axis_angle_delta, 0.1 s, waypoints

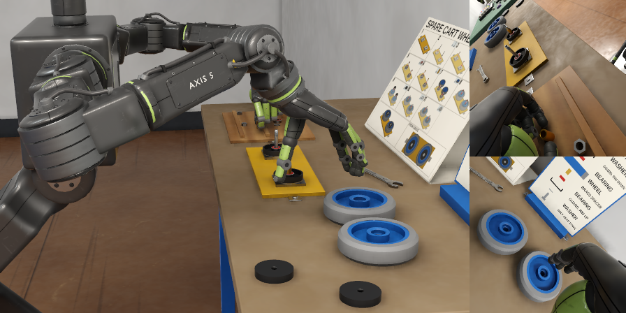R 417 -375 129, 0 -1 -100, 97 25 0, 96, tips 15 -12 123, 21 106 124, 4 106 125, -13 107 122, -28 104 102. L 417 318 -1, 0 -2 -100, 0 100 -2, 10, tips 17 -29 106, 18 -65 108, 6 -43 74, -10 -40 66, -21 -39 60. Base. Camera 200 -1458 508, 8 95 -31, 100 -9 -2

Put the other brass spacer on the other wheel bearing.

right position: 0.0 0.0 0.0
left position: -0.1 0.0 0.0; rotation: 0.07 0.61 0.79 0.6; gripper: 0.3; thumb: 0.0 -0.5 0.0; index: 0.0 0.5 0.0; middle: 0.0 0.0 -0.1; ring: 0.0 0.0 0.0; little: 0.0 0.0 0.0
base: -0.1 0.0 0.0
